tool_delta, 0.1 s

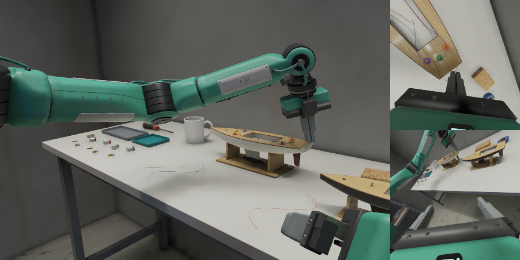R 133 178 232, -1 43 90, 89 42 -19, 110. L 294 233 787, 22 97 9, 98 -22 -3, 1. Camera 1153, -1 25 97, 100 4 0

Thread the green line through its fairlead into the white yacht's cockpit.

R500500500500500500500 L502496500505504451504
